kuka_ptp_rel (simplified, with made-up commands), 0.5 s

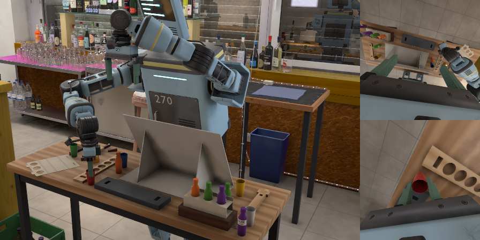R joints 91 36 -94 95 77 -78 108, 480 -174 58, 1 0 -100, -73 -69 -1, 35. L joints 130 4 -77 56 -76 115 -121, 499 25 485, 0 0 -100, 0 -100 0, 110. Torso joints 485. Base. Camera 1634 921 791, -83 -47 -31, -50 86 1

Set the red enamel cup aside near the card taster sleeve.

R: PTP_REL {A1 3.28, A2 6.88, A3 1.50, A4 7.49, A5 2.93, A6 -3.30, A7 9.02}
R: GRIP(0.1)
L: PTP_REL {A1 -0.16, A2 -0.07, A3 -0.07, A4 -0.06, A5 -0.03, A6 -0.07, A7 -0.03}
